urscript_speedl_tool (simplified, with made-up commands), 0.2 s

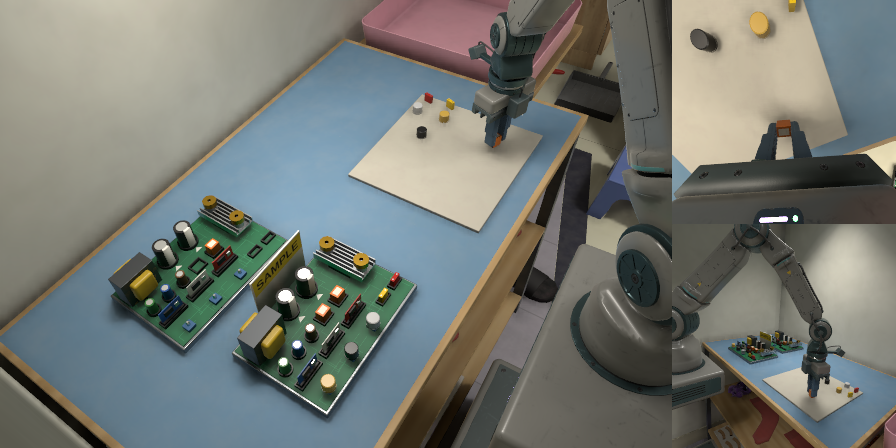R 268 734 839, 0 100 0, 82 0 57, 19. Base. Camera 774, -5 76 65, 100 6 0

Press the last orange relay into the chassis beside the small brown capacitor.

speedl(in_tool([0.015, -0.121, -0.092, -0.03, -0.03, -0.09]), a=5)
rq_move(255)
set_base([0.000, 0.000, 0.00])
